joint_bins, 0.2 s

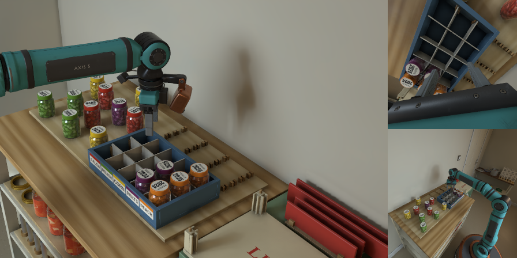R joints -8 8 84 0 88 35, 734 89 183, 0 -1 -100, 46 89 -1, 68. Camera 371 -1114 946, 32 79 -53, 93 -36 3

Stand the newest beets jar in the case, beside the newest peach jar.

115 130 126 128 128 141 157
